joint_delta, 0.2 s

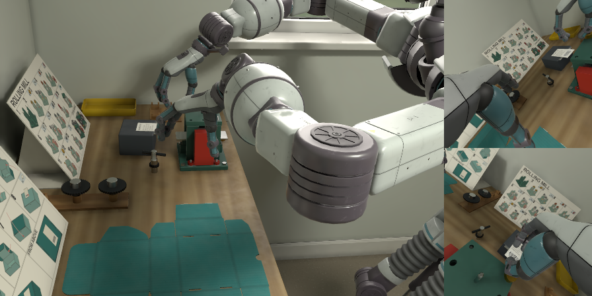R joints 130 58 -111 106 75 -44 33, 776 -232 176, 4 4 -100, 92 40 5, 32, tips 35 38 149, 34 90 154, 9 90 154. L joints 118 50 -94 126 50 -67 70, 681 85 198, 13 -4 -99, -96 25 -13, 119, tips 21 13 152, 34 -129 154, 9 -130 155. Torso joints 464. Base. Camera 504 1159 758, 8 -88 -47, -99 -11 5

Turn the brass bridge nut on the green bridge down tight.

R503520500527500490486530t469470500 Lt500500501i500499500m500500500 B500500500
